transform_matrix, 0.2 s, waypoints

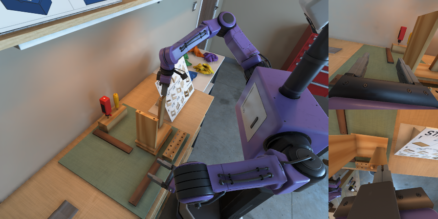R 497 -176 299, 1 0 -100, -2 -100 0, 5. L 466 165 129, 95 -32 0, -32 -95 0, 72. Base. Camera 425 537 874, 6 -71 -70, -98 -17 9
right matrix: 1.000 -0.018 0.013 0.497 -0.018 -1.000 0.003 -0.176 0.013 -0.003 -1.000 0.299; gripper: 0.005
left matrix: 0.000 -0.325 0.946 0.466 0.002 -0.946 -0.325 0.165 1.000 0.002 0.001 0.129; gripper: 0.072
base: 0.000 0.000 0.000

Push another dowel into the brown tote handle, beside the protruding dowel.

right matrix: 1.000 -0.019 0.008 0.499 -0.019 -1.000 0.004 -0.176 0.008 -0.004 -1.000 0.299; gripper: 0.002
left matrix: 0.007 -0.320 0.948 0.466 -0.001 -0.948 -0.320 0.165 1.000 0.001 -0.007 0.129
base: 0.000 0.000 -0.001
